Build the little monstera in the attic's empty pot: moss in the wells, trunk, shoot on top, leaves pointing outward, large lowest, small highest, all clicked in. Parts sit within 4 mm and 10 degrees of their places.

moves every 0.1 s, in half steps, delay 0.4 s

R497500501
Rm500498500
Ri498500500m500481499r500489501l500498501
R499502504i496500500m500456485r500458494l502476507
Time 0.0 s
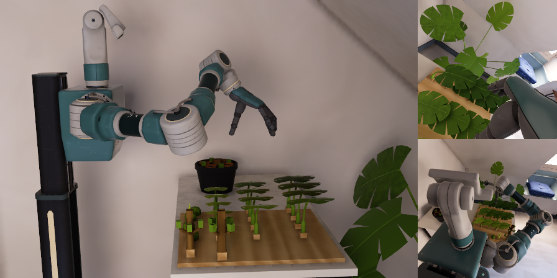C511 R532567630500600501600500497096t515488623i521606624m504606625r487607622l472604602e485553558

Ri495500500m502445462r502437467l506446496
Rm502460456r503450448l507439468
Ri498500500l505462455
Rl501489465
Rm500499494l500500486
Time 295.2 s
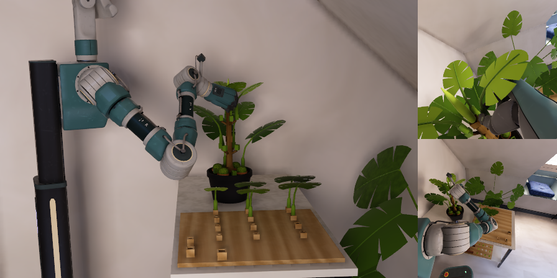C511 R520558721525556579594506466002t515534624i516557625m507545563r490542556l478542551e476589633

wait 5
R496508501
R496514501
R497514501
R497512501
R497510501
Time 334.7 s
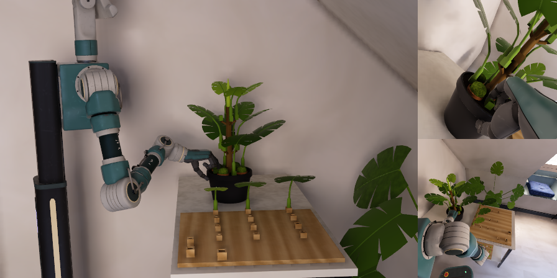C511 R502624725549586514583449523020t516523624i515573624m507544571r490540563l479539557e431616636

R453474459503474497500
R478476460503468497500m500500497r500501497l500501498
R499476461503466497500
R509476465503464497500
R512476466503464497500m500501498r499501499l500501498e554416409
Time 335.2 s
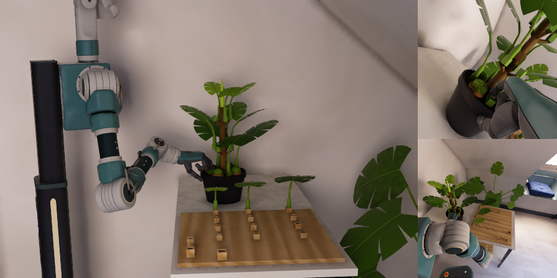C511 R494624720547587516582451529018t516529623i515579624m507544567r490540560l479539554e428615629

R518478468503464497500
R522478470503464497500
R523480472503464497500r500501499
R527482474503464499500
R528484476503464499500
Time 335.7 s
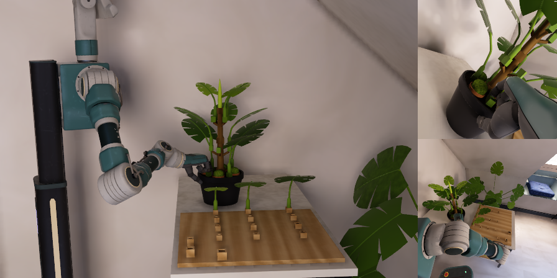C511 R496624711540587529570451552018t517529623i514579624m507544564r490541557l478541552e437599605

R532486478503464499500
R530488481503464499500
R529488485501470498500
R527488491501476498500
R524488492503478499500
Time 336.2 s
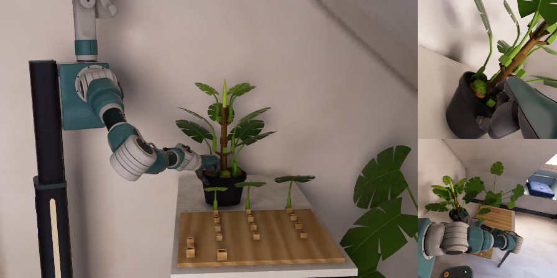C511 R502623704528587541550450571018t518529623i514578623m507545563r490542556l478541551e449578592

R525490494503476497500
R529490496503474497500
R531490496503474499500
R535490498503470499500e541472528
R539490499503466499500
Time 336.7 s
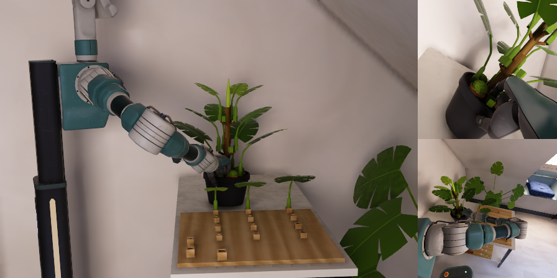C511 R509622700517587547531450581017t519529623i514577623m507545563r490542556l478541551e462560591

R540490502503464499500
R540490506503464499500
R540490508503464499500
R538490512503466499500
R536492513502468501500
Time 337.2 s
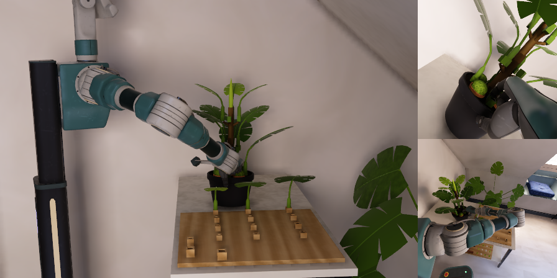C511 R517622698505587550509450586017t519529623i514577623m507545563r490542556l478541551e474550597

R532494516502470501500
R526500516503476499500
R515506516503484499500
R503508514
R499506515t502537482i507457485r500501500
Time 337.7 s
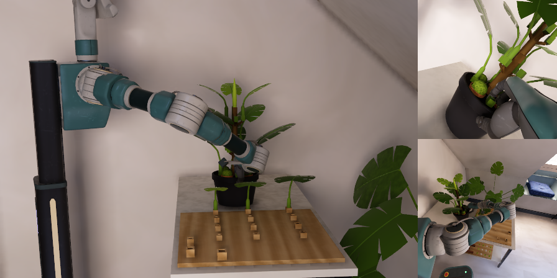C511 R526623698489587549483450585017t519529623i514577623m507545563r490542556l478541551e484551610

Rt500512497i502487499r500501500
R496504516t500501500i500501500r500499500
Rt500505499i499507500r500499500
Rt500506499i499508500
Rt500505499i500505500
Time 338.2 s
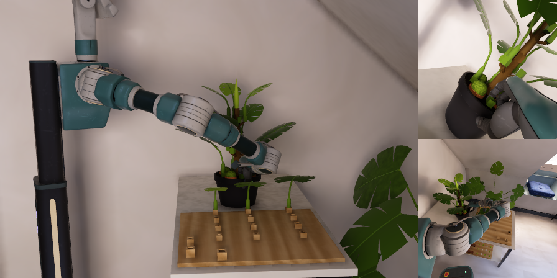C511 R530623698485586549475448582019t519525624i515575623m507545563r490542556l478541551e489553618

Rt499501499i500507501m500499502r500500502l500499501
Rt497493500i500508502m500499506r500500504l500499503
Rt496492500m500498507r500499503l501498506
Rt495493500i501501501m500499507r500499506
Ri501497501m500500505l500500503
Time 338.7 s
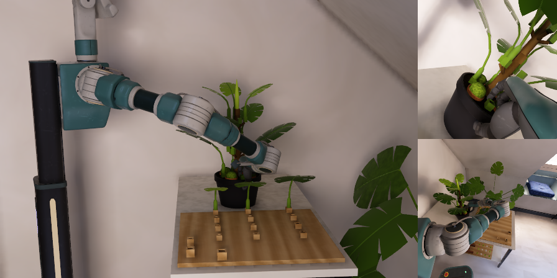C511 R530623700485586549475449582030t519518624i514580623m507545563r490542556l478541551e489553619

Rt499500500i501496500r500500504l500500503
Rt501502500i500496500m500501502l500500502
Rr500500502
Rl500500501
Rt500501500
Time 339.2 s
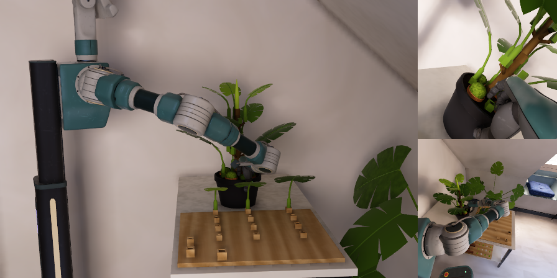C511 R529624701485586549475449582040t514509624i515584625m507543573r490540564l478539557e489554619

hold
R498490495
R501474485
R505460474500502500500
R507456470500504500500i500499500
R501458468501508498500t500506500i500494500
R492464465502510494500t500512500i500488500
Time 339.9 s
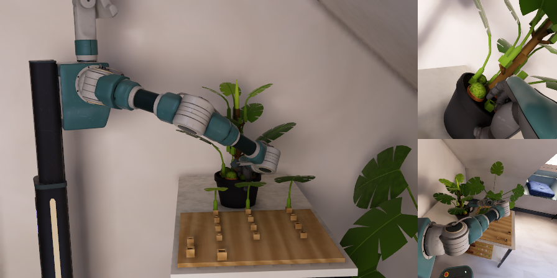C511 R529622700485586549475449582037t515511624i515582625m507544574r490540566l478539559e489553619

R474480461502514488500t500511500i500488500
R450500462504520482500t500509500i500495500
R427518471506524479500t500502500i500497500
R417526482506524477500t500502500
R414528496506520477500t501503499i501494499
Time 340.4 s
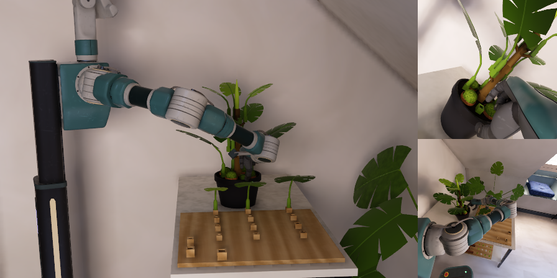C511 R530612691491586550479449583025t515519624i515574625m507544574r490540566l478539559e484547609

R415528511508516479500t501515497i502484496m500500498r500500498l501500498
R416528527506514483500t500503500i500497500m499500500r500499500l501500500
R415528539505512485500t501510498i501492498m500500498r500500498l501500499
R421526548504510489500t500493502i499509502m500500502r500500501l500500501
R431522549502510494500
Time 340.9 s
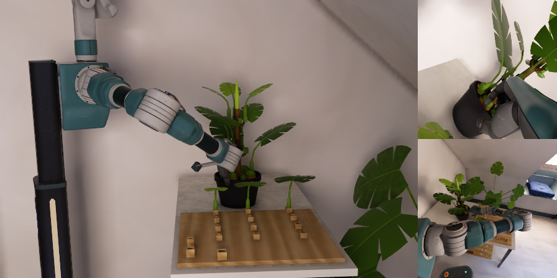C511 R510618686519582554485448584010t515528623i516563624m507544573r490541565l478539559e464546588

R437518549501510496500e490540503
R449514541498508499500
R466508530497508503500
R477504523499508504500
R477506521499508504500
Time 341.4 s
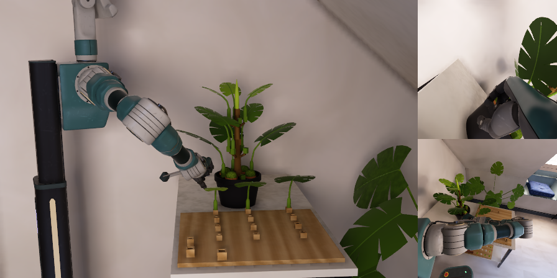C511 R493623696531578554489447584013t515527624i516566625m506544574r490540566l479539559e460552587

R477504521498506506500
R477504521498506506500
R480504520498508506500
R475506523498514512500
R473504526498522518500
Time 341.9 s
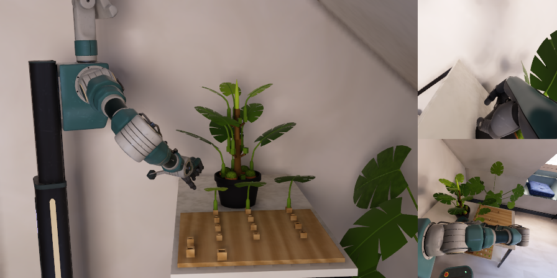C511 R485625703532580550497448585015t515526625i515568625m506544575r490540566l479539559e454564587

R475504523496528524500
R481504517497530526500
R488504510499528527500
R490506505502528529500
R492506499505528527500
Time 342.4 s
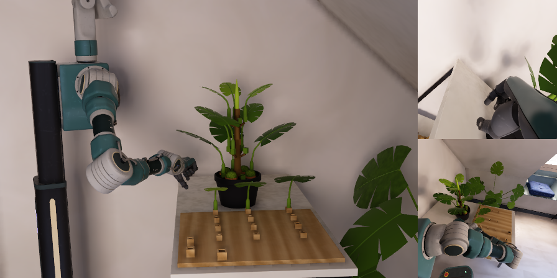C511 R478626709527586544517451585015t515526625i515568625m506544575r490540566l479539559e427591594

R495508496506528525500
R498510489504528523500
R500510483506530524500
R501512479507530522500
R504514476507532522500
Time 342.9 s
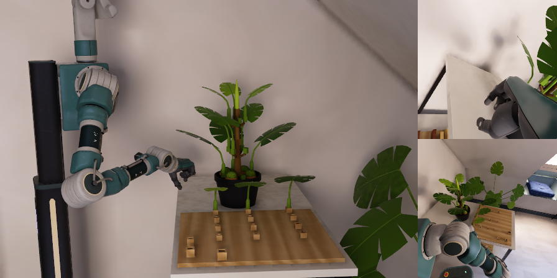C511 R475628709515590540550458576015t515526625i515568625m506544575r490540566l479539559e409603605

R507514470508532520500
R504516465508532520500
R504516461508532520500
R505516457505532521500
R507516451506532519500
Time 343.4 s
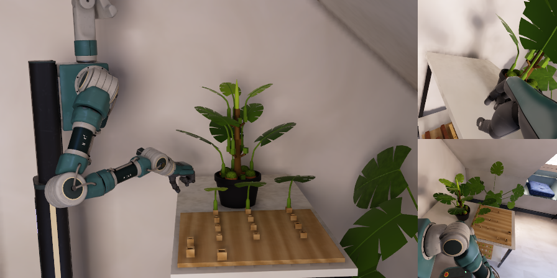C511 R476630703508590543576466555015t515526625i515568625m506544575r490540566l479539559e394605613

R505516444506532519500
R505516440506534519500
R506514436506534519500
R507514434508534518500
R510512433509532516500
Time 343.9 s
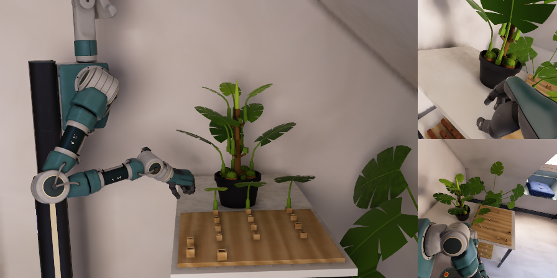C511 R477634692506588547592478531015t515526625i515568625m506544575r490540566l479539559e384604617

R511510440512530513500
R513508447515528512500e491486490
R518506457518526509500e497488486
R521504465519524507500e499496496
R524502475520524503500e499504508
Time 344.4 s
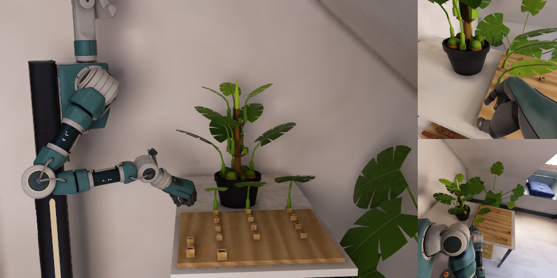C511 R480637674506584553600493499015t515526625i515568625m506544575r490540566l479539559e374600620

R526498482523522500500e499508515
R529498489527522497500e504506508
R534496493527522495500e510504497
R535496498525520494500e513508500
R536496500524518494500
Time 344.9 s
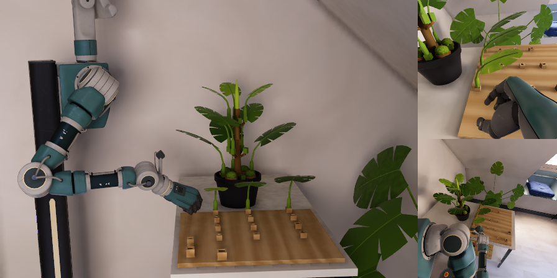C511 R485637666514575564598500478015t515526625i515568625m506544575r490540566l479539559e374599619

R533498503520516492500
R528498504514514492500e510516519
R518500504508508496500e507510509
Re505504504
R501502503
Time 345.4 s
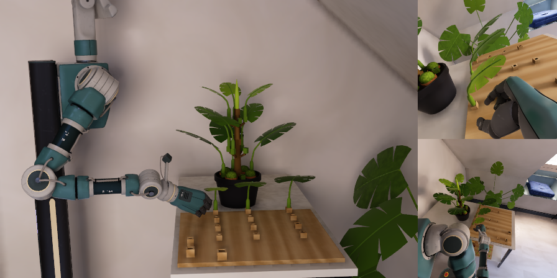C511 R494635664529558576592503462015t515526625i515568625m506544575r490540566l479539559e376601621

hold
hold
hold
hold
R502502501
hold
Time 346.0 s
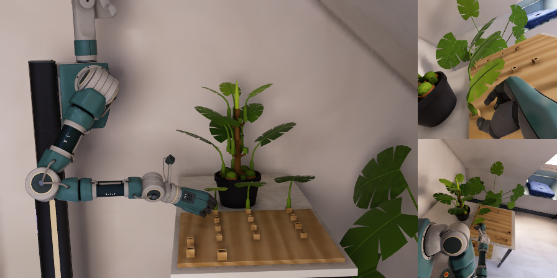C511 R498634665535553577590503458015t515526625i515568625m506544575r490540566l479539559e378604623

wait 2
R507506515e509506503
R516510527e519512507
R521510535500502500500e524518509
R519510535499502502500e524518511
R519508530e521516512
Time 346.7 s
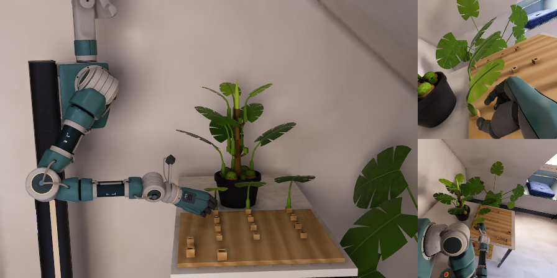C511 R498634665535553577590503458015t515526625i515568625m506544575r490540566l479539559e378604623

R514506524e519512511
R507506515
R502504507
hold
Rt500505500i500498500
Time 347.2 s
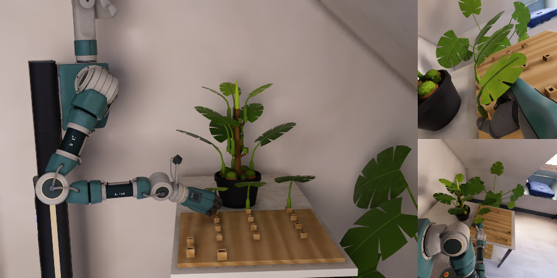C511 R503636673535553577590504457015t515526625i515568625m506544575r490540566l479539559e383608625

Rt500507500i500496500
Ri500496500
Rt500506500i500496500
Rt500505500i500496500
Rt499505500i500495500
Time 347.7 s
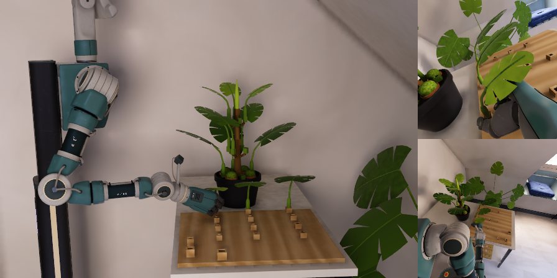C511 R504637674535554577590504457012t515528625i516567625m506544575r490540566l479539559e385609627

Rt499506499i500495500
Rt500504498i500497499m500500499
Rt501510497i502491497m500500497r500500498l500500499
Rt502516494i503485494r500500497l501500497
R499500502t502518494i503484494m500500497
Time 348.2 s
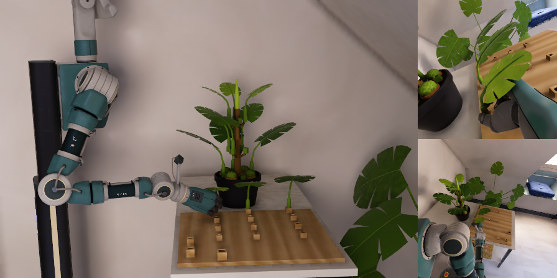C511 R504637674535553577590504457002t515535625i515561626m506544575r490540566l479539559e385609627

R500490500i502484494m500500497r500500497l501501497e502496488
R500480500m500500497r500500497e504492478
R498484499m500500497l500500498e504494482
Rm500500497r500500497l500500498e501498492
hold
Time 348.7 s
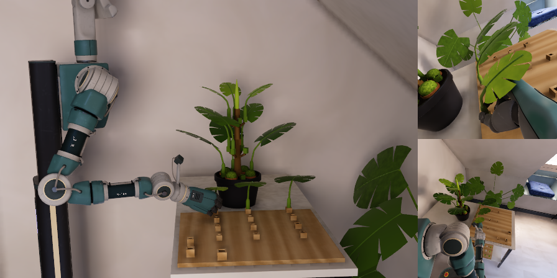C511 R504636674535554577590504457000t516537624i516560625m506544571r490540563l479539557e385609627

Rm500500497r500501497l500501498
hold
R499500502m500500497l500501498
R499488502m500500497r499501499
R501472503
R505456504
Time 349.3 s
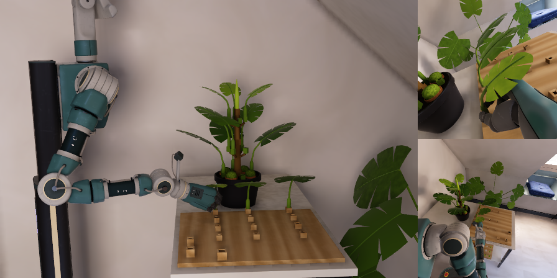C511 R504634674535553577590504457000t516538624i516560625m507544566r491541558l479541552e385608623

R513442505498496499500i503484494m500501500r500501499l500501500
R524428509498494499500
R539416510498492499500
R549408512498490499500
R558406511498486499500
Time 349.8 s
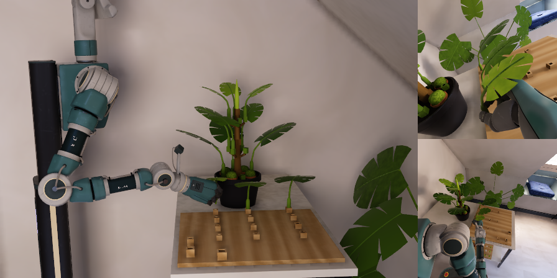C511 R505627674535554577590504457000t516538624i516559625m507544563r490542557l478541551e386608624

R562408510498486499500e622490457
R567410510498486499500e627480461
R566412511498488499500e628474470
R567412514498488499500
R564410517496488499500
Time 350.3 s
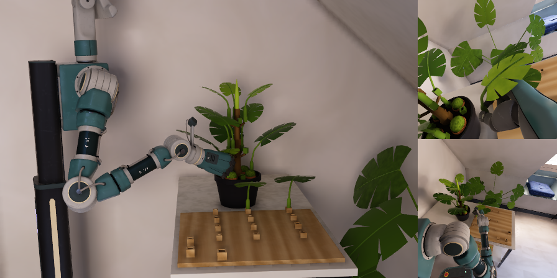C511 R516604676528555579594503466000t516539624i516559625m507545563r490542556l478542551e405610618

R559410524496488499500
R542410537496490499500
R524414551496492499500
R497422567
R474436576499500497500
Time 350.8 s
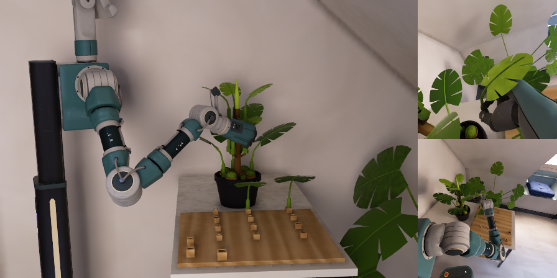C511 R535578681518556581597501477000t516539624i516559625m507545563r490542556l478542551e445600611

R459452577499502497500
R456468569499504497500
R461480554
R468488541
R481494523
